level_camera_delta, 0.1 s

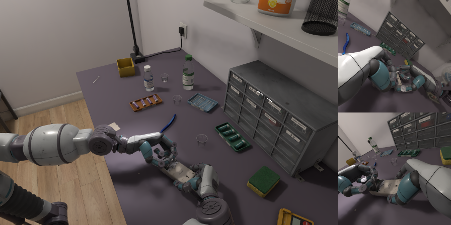R 34 686 459, -58 62 53, 67 0 74, 37, tips 23 19 153, 22 96 155, 9 56 78. L -12 639 483, 70 37 -62, -66 -1 -75, 0, tips 25 -49 133, 29 -65 135, 9 -56 79. Camera 703, -2 65 76, 100 3 0

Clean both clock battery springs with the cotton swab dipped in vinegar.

R500500500500500500485t502534493i505465491m500500500 L499503500t501495498i500504498m500500500
